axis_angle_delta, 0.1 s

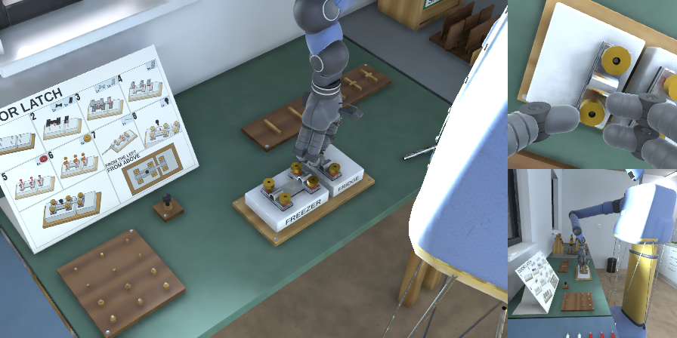R 478 -246 75, 0 1 -100, 2 100 1, 21, tips 0 -23 159, 15 21 161, -15 21 161. Base. Camera 48 766 1111, 36 -61 -71, -86 -52 1

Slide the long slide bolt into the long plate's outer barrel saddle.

position: -0.3 -0.4 1.0; rotation: 0.13 0.16 0.98 0.3; gripper: 2.2; thumb: 0.0 0.0 -0.1; index: 0.0 0.1 -0.1; middle: 0.0 0.1 0.0
base: 0.0 0.0 0.0
